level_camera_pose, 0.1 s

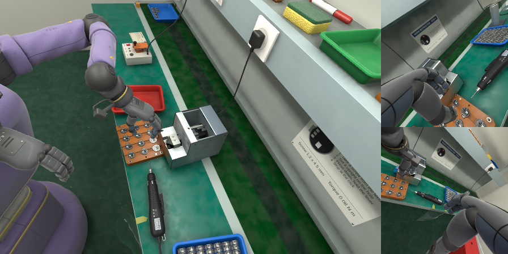R -245 456 226, 0 100 0, 98 0 -21, 83, tips 17 -11 104, 26 92 107, 7 92 107. L -62 549 406, 4 100 -9, -100 4 -2, 40, tips 17 -13 105, 26 -68 106, 7 -68 106. Camera 676, 11 77 62, 99 -15 0
R439614306500600500598500479083t500500500i500500500m500500500 L485637351504600491400504498040t500500500i500500500m500500500

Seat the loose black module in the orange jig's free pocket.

done
